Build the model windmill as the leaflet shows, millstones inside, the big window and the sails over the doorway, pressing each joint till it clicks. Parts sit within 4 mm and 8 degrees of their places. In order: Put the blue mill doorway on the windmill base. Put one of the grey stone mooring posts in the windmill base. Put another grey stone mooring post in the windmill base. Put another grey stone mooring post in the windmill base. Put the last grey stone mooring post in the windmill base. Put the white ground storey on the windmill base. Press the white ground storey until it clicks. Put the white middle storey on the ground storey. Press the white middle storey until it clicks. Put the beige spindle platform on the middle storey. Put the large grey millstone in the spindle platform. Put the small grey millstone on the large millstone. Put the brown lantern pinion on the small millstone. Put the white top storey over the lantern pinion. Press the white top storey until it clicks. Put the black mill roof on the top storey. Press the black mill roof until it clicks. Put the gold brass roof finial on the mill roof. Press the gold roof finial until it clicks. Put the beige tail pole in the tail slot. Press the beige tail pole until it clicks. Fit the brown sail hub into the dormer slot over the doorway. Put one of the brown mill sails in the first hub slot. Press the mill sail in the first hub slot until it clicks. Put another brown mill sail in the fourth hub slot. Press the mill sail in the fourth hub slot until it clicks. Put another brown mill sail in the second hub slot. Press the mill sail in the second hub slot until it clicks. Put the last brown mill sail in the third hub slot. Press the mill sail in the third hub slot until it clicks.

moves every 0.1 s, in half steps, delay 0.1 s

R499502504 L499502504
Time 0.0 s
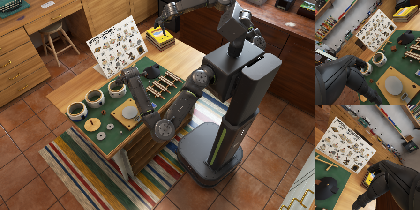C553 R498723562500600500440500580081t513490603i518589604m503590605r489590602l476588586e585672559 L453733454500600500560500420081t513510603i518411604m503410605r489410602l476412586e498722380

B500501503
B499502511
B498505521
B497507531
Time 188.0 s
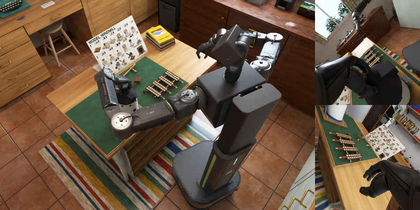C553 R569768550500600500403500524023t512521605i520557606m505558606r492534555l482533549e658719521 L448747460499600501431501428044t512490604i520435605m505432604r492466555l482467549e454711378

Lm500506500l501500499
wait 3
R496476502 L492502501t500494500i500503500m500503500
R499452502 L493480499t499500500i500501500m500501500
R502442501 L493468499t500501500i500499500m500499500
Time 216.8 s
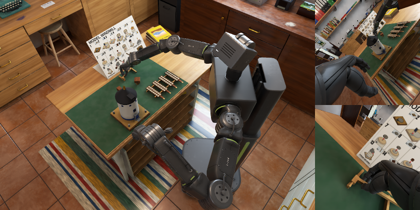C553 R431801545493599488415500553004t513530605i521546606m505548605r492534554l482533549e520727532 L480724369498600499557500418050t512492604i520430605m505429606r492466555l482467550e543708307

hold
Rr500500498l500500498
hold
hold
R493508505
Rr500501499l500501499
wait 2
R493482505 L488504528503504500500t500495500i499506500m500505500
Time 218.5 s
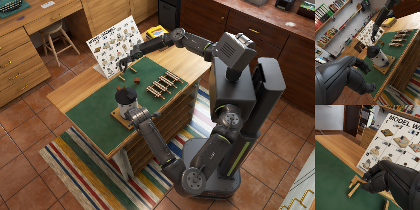C553 R430788543480594471414498552004t513530605i521546606m505548605r492534550l482534545e528722542 L470726395497600507547507412032t513482604i520438605m505437605r492466555l482467550e520707320

R486464466460498527500 L448504633506508502500i500498500
R486464460462500528500 L448504633503506502500e432490589
R485464452461500530500t502508497i498495498r500501499 L450506634502506501500e439490592
R484466446461500530500 L450508634e445488597
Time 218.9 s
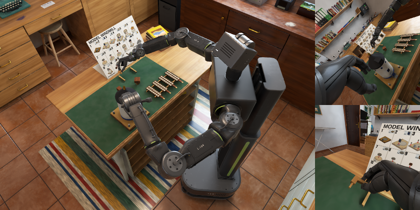C553 R428780535464578449415495552004t513530605i521546606m505548605r492534550l482534545e533724545 L460726420498600510542510410036t513485605i520436605m505437605r492466556l482467550e505707336

R483466438462500528500 L450514634499502502500
R484470431462502528500 L451520632496500502500
R483472425462502528500 L453530629493498499500
R484474418462504531500 L459548616488494498500
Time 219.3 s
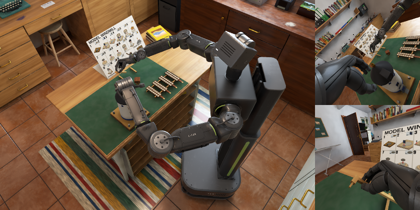C553 R426772523452558434416492554004t513530605i520546606m505548605r492535549l482534545e536729546 L452728442498600509540509409036t513485605i520436605m505437605r492466556l482467550e496705357

R485476413462504531500 L468566597485490496500
R490478407464504533500e493544479 L479578562487490497500
R492482404464504533500e490546474 L488578531e498522519
R497486401465506534500 L494564511
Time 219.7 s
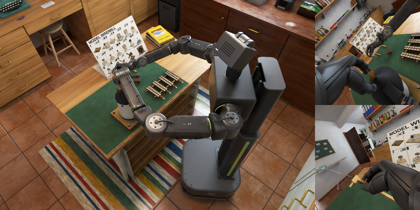C553 R423766508442533426419489558004t513530605i520546606m505548605r492535549l482534545e537738543 L447737459501600501544500410036t513485605i520436605m505437605r492466556l482467550e492706376

R504492398465506534500 L496548502
R514500406467506535500 L496536502
R520504414470508535500 L498530503
R524510432475508528500 L498524503
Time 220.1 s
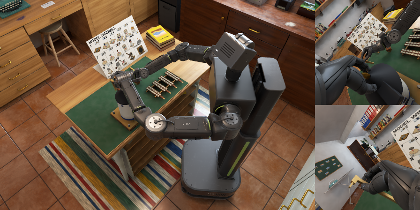C553 R424762491435506424424485563004t513530605i520546606m505548605r492535549l482534545e534747537 L447745460500600500545500411037t513485605i520436605m505435605r492466556l482467550e492710377

R520514449483506522500
R512514472 L496520502t500496499m500501500
R504510488495500506500 L496520502t501490499i500504500m500504500r500500498l500500499
Ll500500498
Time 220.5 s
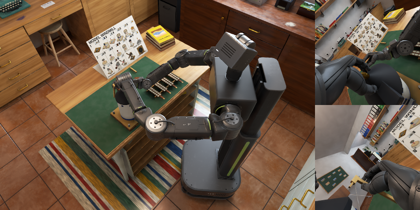C553 R428763481433488427429481568004t513530605i520546606m505548605r492535549l482534545e534754531 L447746460499600501545501411041t512487605i520435605m505434605r492466556l482467550e492710377

Lr500500498
Lr500499498l501500498
hold
hold
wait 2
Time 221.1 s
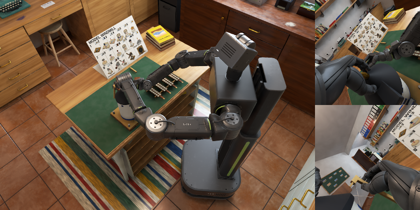C553 R428763480433487427429481568004t513530605i520546606m505548605r492535549l482534545e534755530 L447746460499600501545501411040t512487604i520435605m505433605r492465553l482467548e492710377

R493506505
hold
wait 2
R495506503497500498500
R498506503497500495500
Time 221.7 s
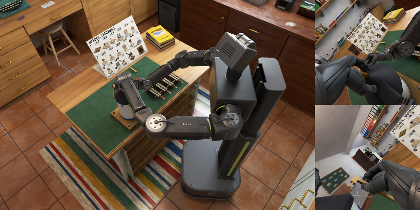C553 R428763480433487427429481568004t513530605i520546606m505548605r492535549l482534545e534755530 L447746460499600501545501411040t512487604i520435605m505433605r492465553l482467547e492710377

R498506503495500493500
R498506503495498493500
R499506502495498493500
R499508502495498493500
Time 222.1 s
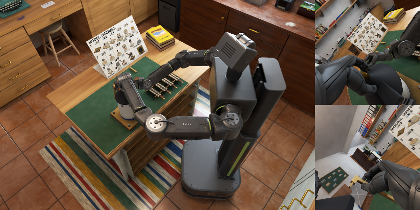C553 R428763480433487427428486568004t513530605i520546606m505548605r492535549l482534545e535755531 L447746460499600501545501411040t512487604i520435605m505433605r492465553l482467547e492710377

R499506502497498495500
R498506503497498495500
hold
hold
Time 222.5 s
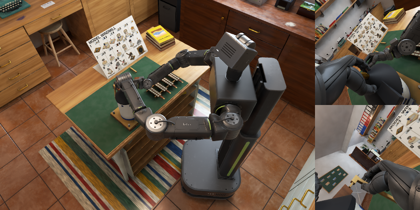C553 R429763480433487426427489568004t513530605i520546606m505548605r492535549l482534545e535754532 L447746460499600501545501411040t512487604i520435605m505433605r492465553l482467547e492710377

hold
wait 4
R498506503498502499500
R500504503 Lt503491499
hold
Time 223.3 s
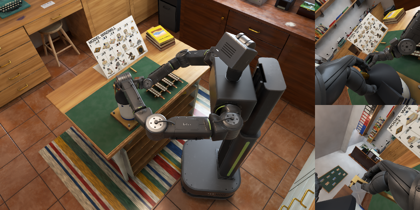C553 R429763480433488427427490568004t513530605i520546606m505548605r492535549l482534545e535754532 L447746460499600501545501411040t512487604i520435605m505433605r492465553l482467547e492710377

hold
R498506503
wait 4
R496506502497500500500
R496506502493502499500
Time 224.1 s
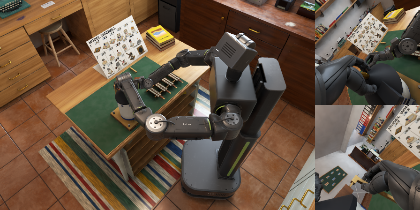C553 R430762480433487427428490568004t513530605i520546606m505548605r492535549l482534545e536754532 L447746460499600501545501411040t512487604i520435605m505433605r492465553l482467547e492710377

R497508500492502501500
R498508499492502501500
R501506496494500501500
R503506492
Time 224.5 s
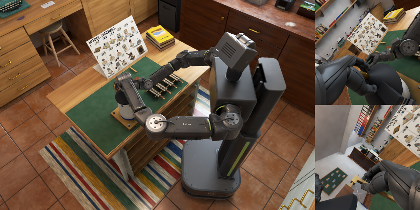C553 R430763480432484428428493569004t513530605i520546606m505548605r492535549l482534545e536755531 L447746460499600501545501411040t512487604i520435605m505433605r492465553l482467547e492710377

R502506494498500499500
hold
Rt502506499m500496498
hold
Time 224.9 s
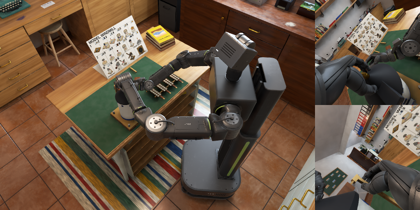C553 R431763479432484429428494570004t513531604i520547606m505548605r492535549l482534545e536756531 L447746460499600501545501411040t513487604i520436605m505434605r492465553l482467547e492710377

hold
hold
L496520502498500499500
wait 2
R490504510
R483504515e492490501
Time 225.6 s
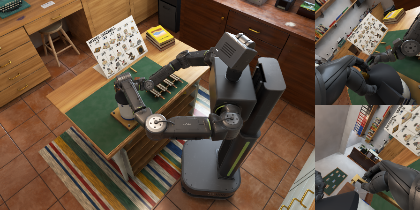C553 R431763479432484429428494570004t513531605i520547606m506548605r492535549l482534545e536756531 L447746460499600501545501411040t513487604i520436605m505434605r492465553l482467547e492710377

R483504515
hold
hold
hold
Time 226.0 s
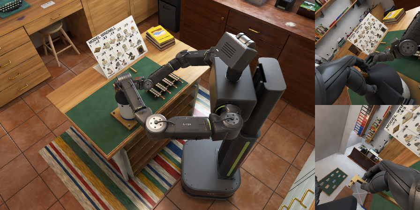C553 R429763480432483428428494569004t513530605i520546606m506547605r492535549l482534545e535755531 L447746460499600501545501411040t513487604i520436605m505434605r492465553l482467547e492710377

hold
hold
R495506503
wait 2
R495506503500498503500t501508497m499498499
R496506502501498506500
R496508502502498507500
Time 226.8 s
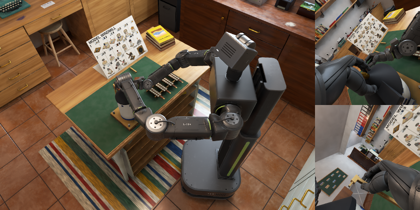C553 R429763480433483428428493569004t513530605i520546606m505547605r492535549l482534545e535755531 L447746460499600501545501411040t513487604i520436605m505434605r492465553l482467547e492710377

R494508501501498508500
R496508502501498508500
R497506500502498507500
R497506500502498504500
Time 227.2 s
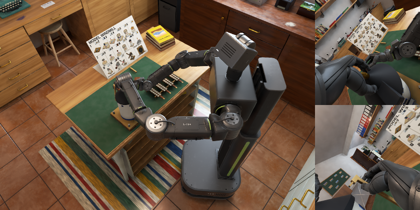C553 R429763480434481427428489568004t513530605i520546606m505548605r492535549l482534545e534755530 L447746460499600501545501411040t513487604i520436605m505434605r492465553l482467547e492710377

hold
hold
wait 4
R498506503502500501500
R500506500503500500500
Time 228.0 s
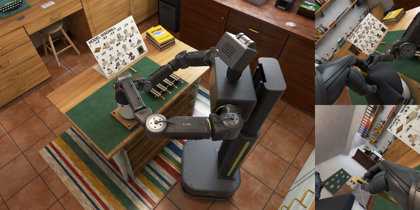C553 R429763480435480427427487568004t513530605i520546606m505548605r492535549l482534545e534755530 L447746460499600501545501411040t513487604i520436605m505434605r492465553l482467547e492710377

R502506497503500500500
R504506495
R502506497
hold
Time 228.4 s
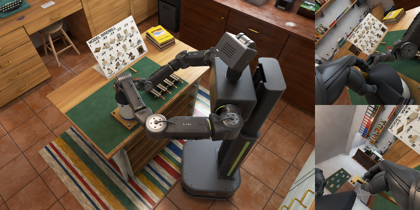C553 R430763479435481426427486567004t513530605i520546606m505548605r492535549l482534545e535755530 L447746460499600501545501411040t513487604i520436605m505434605r492465553l482467547e492710377

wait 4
Lt501490499i499504499
hold
hold
R498506499500498500500t502519493i497489495m500493497r500500501
R501506496500496503500t502520492m500492496
Rt501507498i500496499m500498499r499500500
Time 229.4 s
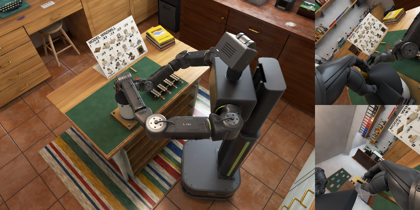C553 R431763478435481426427486567004t513530605i520546606m505547605r492535549l482534545e535756530 L447746460499600501545501411040t512487604i519436605m505434605r492465553l482467547e492710377

R499506502500496500500t500499500i501501500m500501500r500500499
Rt500498500i501502500m499502500
R495506506t500497500i500502500m500502500
R495506506500500500500t500497500i500503500m500503500
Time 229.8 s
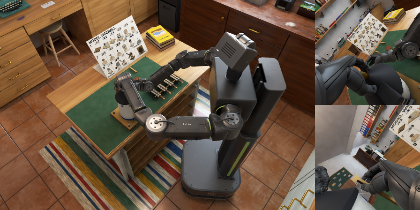C553 R432763478437481425426485566007t513529605i520547606m505548605r492535549l482534545e535755531 L447746460499600501545501411040t512487604i519436605m505434605r492465553l482467547e492710377

R495506509t500495500i500507500m500506500r500500501l500500501
R502502520t500497500m500504501r500500502
R507496533m500503501r500500503
R492482539r499500503l500500501
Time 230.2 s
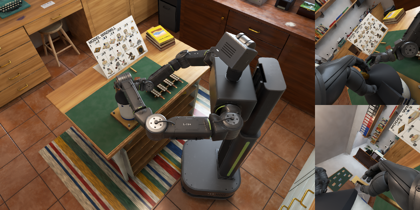C553 R432763478437481425426485566015t513525605i520552606m505553605r492535550l482534546e536755531 L447746460499600501545501411040t512487604i519436605m505434605r492465553l482467547e492710377

R470470535l500500501
R458468515r500500502l500500501
R461476494l500500501
R478490485l500500501 L493520502
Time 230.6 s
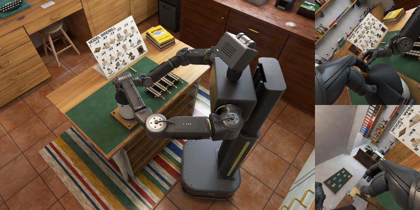C553 R429758484437481425426485565018t513524605i520555606m505554606r491535553l482534547e535752534 L447746460499600501545501411040t512487604i519436605m505434605r492465553l482467547e492710377

R495500483r500499501l500500501 L492522504
R506504487l500500501
R510506487r500499501l501499502 L492522507
R509508489t500496501
